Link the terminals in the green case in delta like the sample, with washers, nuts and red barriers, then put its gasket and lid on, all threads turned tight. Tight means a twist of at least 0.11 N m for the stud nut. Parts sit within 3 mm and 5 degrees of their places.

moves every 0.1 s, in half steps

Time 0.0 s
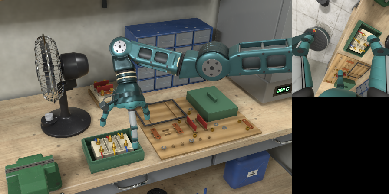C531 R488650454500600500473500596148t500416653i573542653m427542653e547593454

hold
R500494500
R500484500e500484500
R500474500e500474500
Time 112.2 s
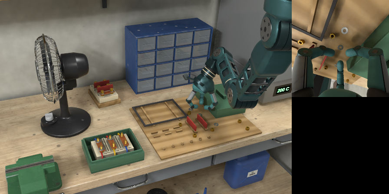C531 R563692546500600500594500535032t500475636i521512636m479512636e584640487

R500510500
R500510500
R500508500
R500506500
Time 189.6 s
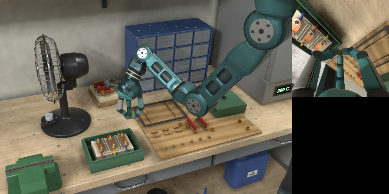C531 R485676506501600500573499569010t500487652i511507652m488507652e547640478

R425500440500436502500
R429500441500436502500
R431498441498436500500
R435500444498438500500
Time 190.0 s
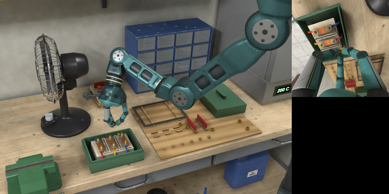C531 R470676494500600500534500594010t500487652i511507652m488507652e534633478

R438502450500442502500
R448506458500450502500
R459508466500460500500
R474512475500470500500
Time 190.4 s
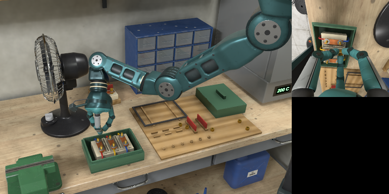C531 R460678486500600500501500600010t500487652i511507652m488507652e522624477

R482514485500476500500
R491516492500486502500
R496516497500494500500
R500514500
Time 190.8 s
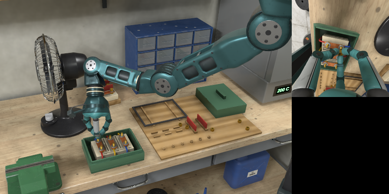C531 R459681484500600500492500600010t500487652i511507652m488507652e518620476

R500506502
hold
hold
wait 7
R498506500
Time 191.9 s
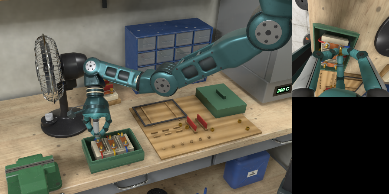C531 R459682484500600500493500600010t500487652i511507652m488507652e518620476

R496510501
R496512501500500502500
R498510500
R502510500
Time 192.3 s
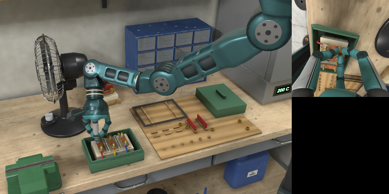C531 R458684484500600500493500600010t500487652i511507652m488507652e518619477

R502508500
R500508500
R500506500
R498504500
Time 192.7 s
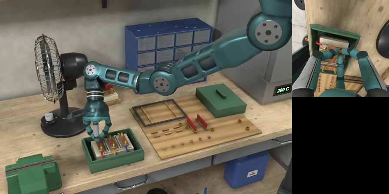C531 R458685485500600500493500600010t500488652i511507652m488507652e518619477

hold
hold
R500502500500540500500t500507497i492495496m510494495
R500504500500582500500t500512494i486491492m515490491
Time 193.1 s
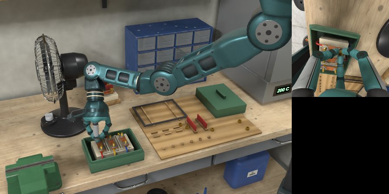C531 R458686485500600500502500600009t500488652i511506652m488507652e519621476

R500502500500602500500t500514492i484490490m518489488
R500502500500604500500t500510495i487492493m514492492
R500502500500606500500t500503499i496497498m504497498
R500502500500590502500t500499500i501500500m499500500
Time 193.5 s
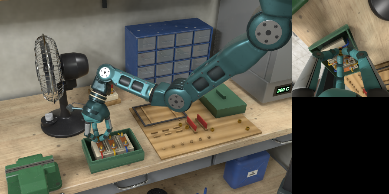C531 R458686485500600500568499574009t500488652i511507652m488507652e530633471

R500502500500514502500t500498500i501501500m498501500
R500504500500432500500t500498500i502501500m498501500
R498502500500386500500t500498500m498501500
R498502500500376500500t500499500m502499500
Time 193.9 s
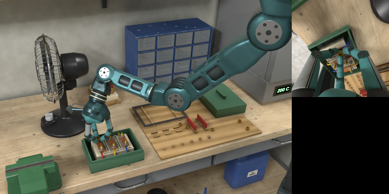C531 R458686485500600501547500588015t500485652i514508652m486508652e527629473

R498500500500386500500m504498500
R500498500500396500500t500502499i497498498m503498498
R500498498500420500500t500508497i490494495m509495495
R498498498498456500500t500513494i484491491m515491490
